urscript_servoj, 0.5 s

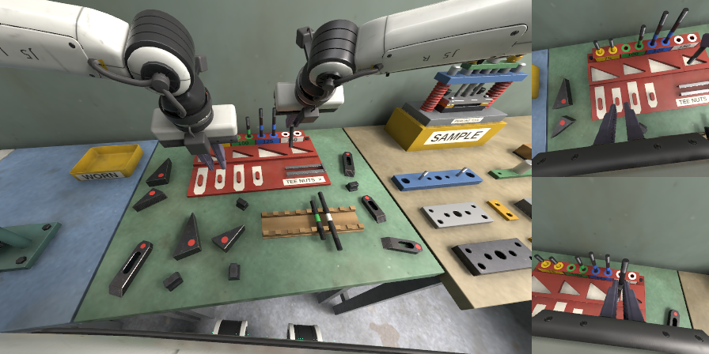R joints 122 20 -117 99 -102 57 -104, 600 -48 128, 64 9 -76, 15 -99 1, 11. L joints 124 35 -111 118 -86 77 -92, 455 139 96, 34 5 -94, 16 -99 0, 18. Torso joints 277. Base. Head 3 48. Camera 149 4 394, 67 3 -74, 5 -100 0
servoj([2.1346, 0.3553, -2.0357, 1.7265, -1.7868, 0.9990, -1.8110]) # right
rq_move(233) # right
servoj([2.1635, 0.6191, -1.9337, 2.0551, -1.4990, 1.3373, -1.5974]) # left
rq_move(220) # left
set_torso([0.277])
set_base([0.000, 0.000, 0.0000])
set_head([0.0508, 0.8362])

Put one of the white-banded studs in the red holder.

servoj([2.0315, 0.3187, -2.1001, 1.6638, -2.2145, 0.8810, -1.5690]) # right
rq_move(255) # right
set_base([0.000, 0.000, -0.0001])
set_head([0.0490, 0.8365])
